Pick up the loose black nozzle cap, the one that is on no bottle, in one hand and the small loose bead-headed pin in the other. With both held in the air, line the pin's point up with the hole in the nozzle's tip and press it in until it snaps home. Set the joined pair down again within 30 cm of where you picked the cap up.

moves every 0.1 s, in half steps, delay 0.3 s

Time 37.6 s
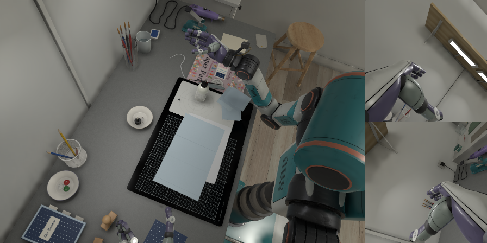C564 R521659406402485486484517597093t515490622i521603619m504605623r487605619l472601598e624724371 L492650258476483596589536529093t515510622i521397619m504395623r487394619l472398598e587717198

hold
Lm500501500
Li498500500m500515501r500508502l500502501
Li496500500m500539494r500536501l501519507
Li495500499m501558477r501558485l504543503
Lm502551466r503561465l509561482
Lm502530470r504539462l509549468
Lr503517472
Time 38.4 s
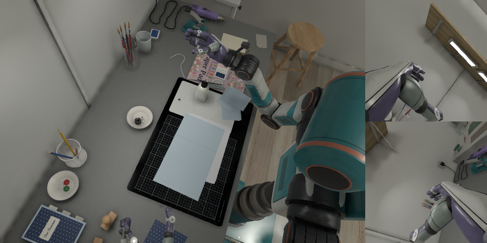C564 R521659406402485486484517597093t515490622i521603619m504605623r487605619l472601598e624724371 L492650258476483596589536529080t515510622i518397619m504433618r487429620l473418605e587717198

Lm501503493r501503489l503507484
Lr500501494
L494506506497504499500t500496500i500503501r500501496l501501497
L485514514493510497500t500492500i499506502r500501497
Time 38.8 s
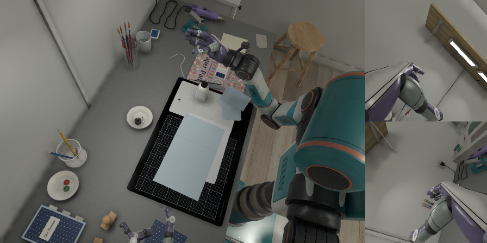C564 R521659406402485486484517597093t515490622i521603619m504605623r487605619l472601598e624724371 L492650258476483596589536529065t515510622i516397619m506463588r491468582l481467574e587717198

L471526526487518494500t500490500i499509503
L462536537483524492500t500489500i499510503
L456542543480526491500t500489500i500511502
L457544544478528493500t500489500i500511502
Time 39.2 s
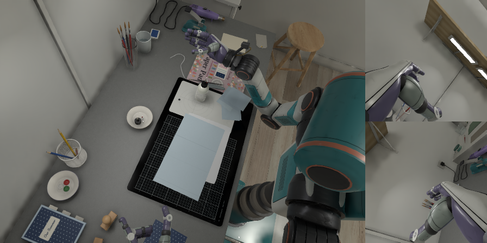C564 R521659406402485486484517597093t515490622i521603619m504605623r487605619l472601598e624724371 L487655262486490598592535517053t515501622i515404621m507463587r491469579l481468571e582715195

L458546549476526492500t500490500i500511501
L460550559473522489500t500493500i500509501
L469550570471514488500t500494500i500506500
L479550581468506487500t500496500i500504500
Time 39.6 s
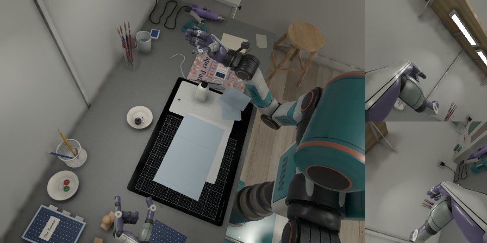C564 R521659406402485486484517597093t515490622i521603619m504605623r487605619l472601598e624724371 L480664272504504600595531495035t515490622i515416623m507463587r491469578l481468571e566711193

L488550589466496489500t500495500i500502500e439470502
L498548592465490490500t500494500i500503500e446496530
L505544595466486491500t500500499i500505500e451522560
L503540596467484490500t501488497i502519498m500502497r500501496l501500497e453534585
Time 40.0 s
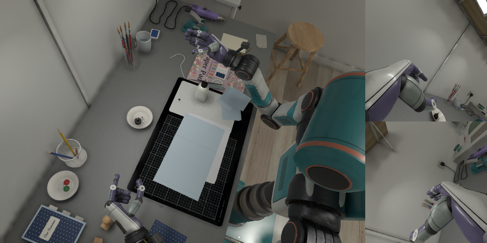C564 R521659406402485486484517597093t515490622i521603619m504605623r487605619l472601598e624724371 L475677289511526596597519483025t515483622i515422623m507463587r491469578l481468571e551703192

L502540594467484490500t500502500i500502500m500501500r500500499l501500500
L503540596467484493500t500500501m500500501
L503542596466486491500t500503501
L503542596466486491500
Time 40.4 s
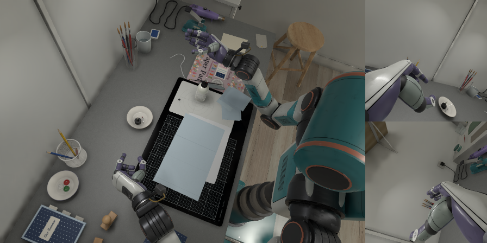C564 R521659406402485486484517597093t515490622i521603619m504605623r487605619l472601598e624724371 L475689312504552585599507491014t515477621i516432623m507464586r491469577l482468570e541709209

L505542595467486493500t500499500
L505544595468486492500
L504546583474488493500
L504552572482492495500
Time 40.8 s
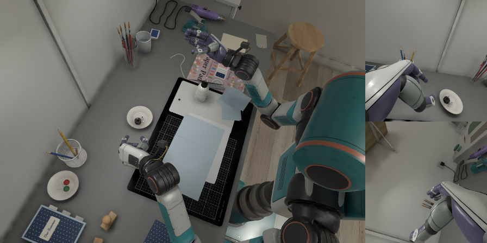C564 R521659407402485486484517597093t515490622i521603619m504605623r487605619l472601598e623724371 L475698330500569572600501499019t515479622i515427623m507464587r491469578l482468570e532711233

L502548554491496497500
R500498500 L500534536497500499500e501500523
L500518519
R502498499
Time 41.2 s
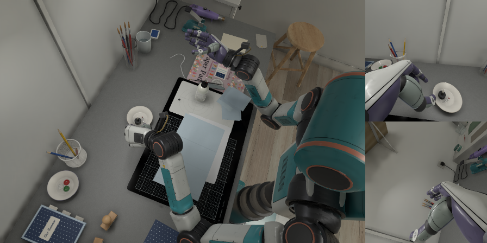C564 R521659407402485486484517597093t515490622i521603619m504605623r487605619l472601598e624724371 L476710346499579561600496506018t515479622i515427623m507464587r491469578l482468570e531711250

L502500499
L498500497
R499500498
hold
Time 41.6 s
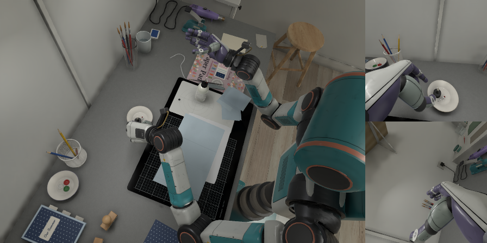C564 R522659407402485486484517597093t515490622i521603619m504605623r487605619l472601598e624724371 L476712348499579561600497505018t515479622i515427623m507464587r491469578l482468570e531711252

hold
hold
L497512507e492494495
R502498499 L495524515e487490494
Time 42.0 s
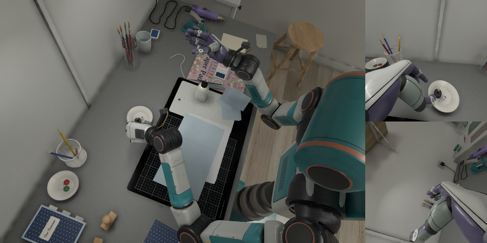C564 R521659406402485486484517597093t515490622i521603619m504605623r487605619l472601598e624724371 L476712348499579561600497506018t515479622i515427623m507464587r491469578l482468570e531711251

L492536524501498502500e495496503
L491544530e508504516
L494544530503498501500e513508520
R500500500 L495542525e512508518
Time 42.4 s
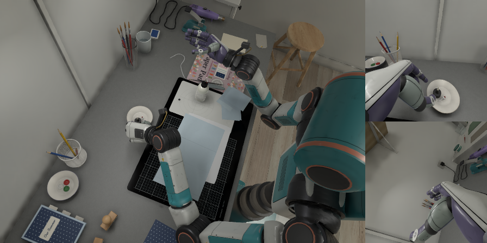C564 R521659406402485486484517597093t515490622i521603619m504605623r487605619l472601598e624724371 L474718352498579562600497507018t515479622i515427623m507464587r491469578l482468570e529710251

L498536518501498502500e510506515
L500528514
L500522512
L499518510
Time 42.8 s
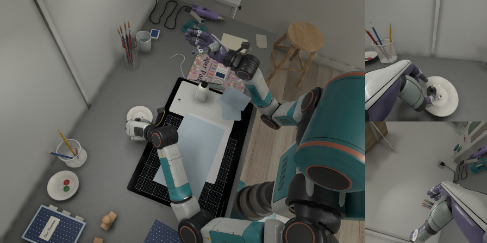C564 R521659406402485486484517597093t515490622i521603619m504605623r487605619l472601598e624724371 L473727357497578562600498508018t515479622i515427623m507464587r491469578l482468570e532711255

L501512504
Li499498500
hold
Lt500498500i499501500
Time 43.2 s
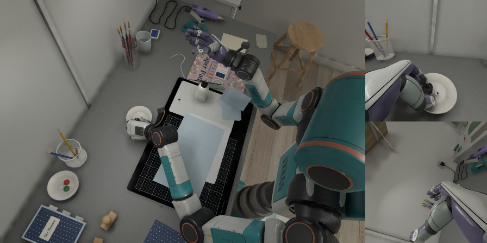C564 R521659406402485486484517597093t515490622i521603619m504605623r487605619l472601598e624724371 L473730359497578563600498508017t515478622i516429623m507464587r491469578l482468570e533712257

Lt500495500i500504500
L499504498i500505500
Lt500495500i500505500
Lt499496500i500505499
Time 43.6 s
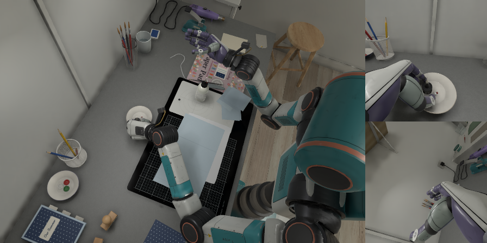C564 R521659406402485486484517597093t515490622i521603619m504605623r487605619l472601598e624724371 L473730359497578562600498508013t515476622i515432623m507464587r491469578l482468570e533712257

Lt499499500i500502500
Lt500496498i501504499m500500499l501500500
Lt500491497i501509498m500502496r500501496l501500497
R500498500 L500500500t500490497i501510498l502501496
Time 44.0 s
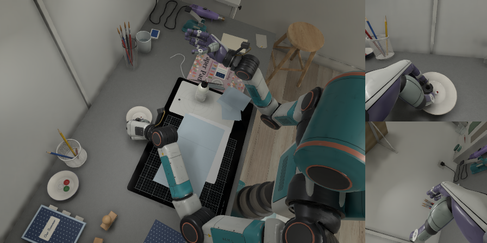C564 R521659406402485486484517597093t515490622i521603619m504605623r487605619l472601598e624724371 L473730359497578562600498508010t516474622i515434623m507464587r491469578l482468570e533712257

Lt500494499i500505499m500502496r500501496
Lm500502496r500501496l502501496
Lm500502496r500501496
Lt501495499i501506499m500501496r500501496l501500497
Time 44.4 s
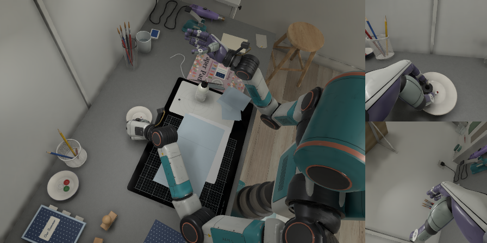C564 R521659406402485486484517597093t515490622i521603619m504605623r487605619l472601598e623724371 L473730359497578562600498508008t515473622i515435622m507466583r492470575l483469566e533712257

Lm500501496r500501496l501500498
hold
R503500498 Lm500500497r500500497l501499499
R506498498
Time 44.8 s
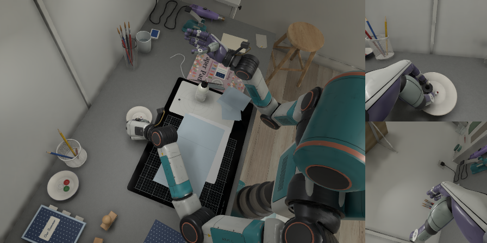C564 R520659407402485486484517597093t515490622i521603619m504605623r487605619l472601598e623724371 L472730359497578562600498508007t516473622i516435622m507467578r492471571l483470562e532712257

R502498499
R496500498 Lr500500497
R496500498 L499498498
hold
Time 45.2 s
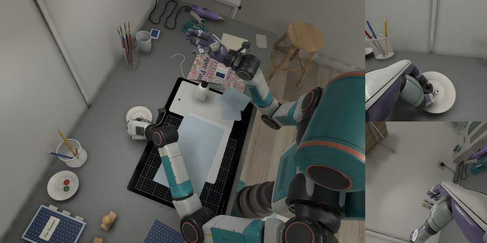C564 R522659407402485486484517597093t515490622i521603619m504605623r487605619l472601598e624724371 L473730359497578562600498508007t516473622i516435622m507467576r492471569l483469561e533712257

L500498500
R501500502 L499500503
L502498503
L502498503
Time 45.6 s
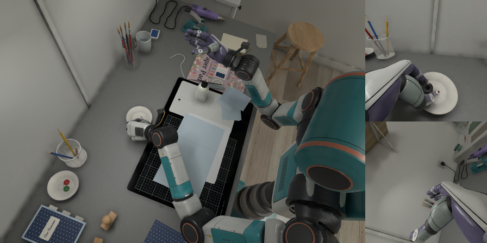C564 R521659406402485486483517597093t515490622i521603619m504605623r487605619l472601598e624724371 L473730358497578562600498508007t516473622i516435622m507467576r492471568l483469561e533712256

R501498502
hold
Ri498500500m500490501r500496501
Ri497500500m500468497r500473503l501488505
